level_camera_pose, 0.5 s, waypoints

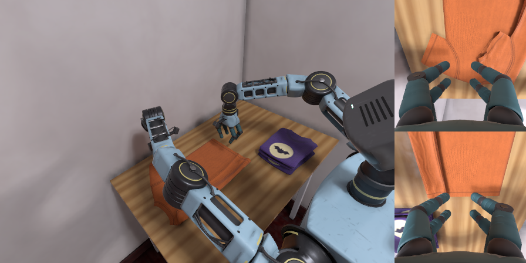R 90 624 720, 0 100 0, -66 0 75, 36, tips 19 -26 131, 19 26 131, -19 27 131, -19 -26 131. L -188 623 594, 0 100 1, 67 1 -75, 37, tips 19 26 131, 19 -26 131, -19 -26 131, -19 26 131. Base. Camera 737, -5 63 78, 100 9 0
R523656430500600500434500575036t500500500i500500500m500500500r500500500 L453656398500600501567501425037t500500500i500500500m500500500r500500500 B500500500

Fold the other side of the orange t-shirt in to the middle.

R522657431500600500434500575036t500499500r500499500 L452657399500600500567500425036t500501500 B588507500
